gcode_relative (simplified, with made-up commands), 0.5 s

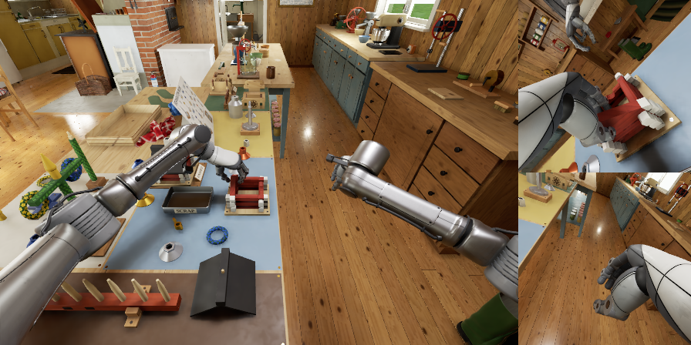R 756 -263 121, 12 17 -98, 93 -35 5, 28, tips 15 29 134, 26 72 135, 7 73 135, -11 44 71. L 794 91 106, 27 -9 -96, 1 100 -9, 27, tips 15 -29 134, 25 -72 136, 7 -73 135, -11 -43 71. Base. Head 0 38. Camera 144 -1 645, 79 0 -62, 0 -100 0

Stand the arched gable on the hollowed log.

T1 G91 G1 X0.0 Y0.0 Z0.0 A0.0 B0.0 C0.0 S27.8
T2 G91 G1 X-11.5 Y39.3 Z73.3 A-0.1 B0.1 C4.7 S27.4
